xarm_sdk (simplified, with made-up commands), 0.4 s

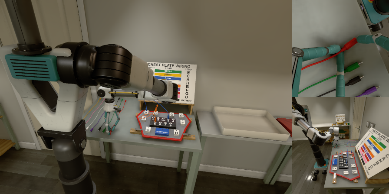R 385 -27 866, -12 0 -99, -51 86 6, 25, tips 0 -7 199, 37 20 199, -6 4 199. Base. Camera -415 -365 1549, 88 12 -46, 14 -99 2
arm.set_servo_cartesian([384.9, -26.6, 865.9, 176.6, -5.7, -148.9])
arm.set_gripper_position(120)
arm.move_thumb(0.0, -6.8, 199.5)
arm.move_index(37.0, 20.2, 199.1)
arm.move_middle(-6.3, 3.9, 199.5)
base.move(0.0, 0.0, 0.0)

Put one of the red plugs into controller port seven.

arm.set_servo_cartesian([386.6, -26.2, 882.2, 166.2, -22.1, -146.3])
arm.set_gripper_position(125)
arm.move_thumb(0.0, -6.4, 199.4)
arm.move_index(38.0, 22.2, 199.1)
arm.move_middle(-6.6, 3.6, 200.1)
base.move(0.0, 0.1, 0.0)
